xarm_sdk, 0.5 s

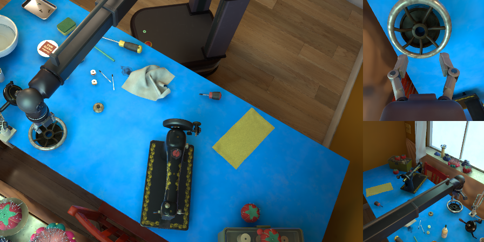R 755 712 118, 0 0 -100, -81 -58 0, 49. Camera 564 1207 1250, -23 -33 -92, -95 26 14
arm.set_servo_cartesian([755.1, 712.2, 118.3, 179.8, -0.1, -54.5])
arm.set_gripper_position(593)

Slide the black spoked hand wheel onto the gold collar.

arm.set_servo_cartesian([760.8, 716.8, 117.7, 179.8, -0.1, -54.9])
